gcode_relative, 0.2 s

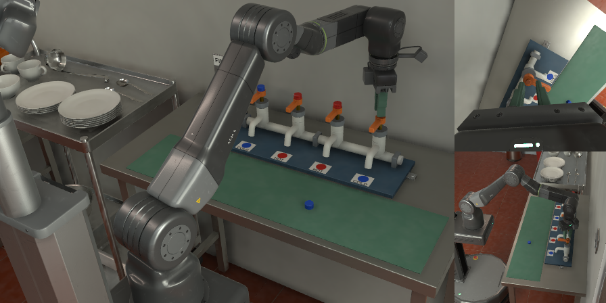R 728 -180 170, 0 0 -100, -85 -53 0, 22. Base. Camera -482 -611 894, 66 51 -55, 56 -82 -9

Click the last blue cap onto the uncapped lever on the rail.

G91 G1 X-34.6 Y10.7 Z4.2 A0.1 B0.2 C6.8 S34.4
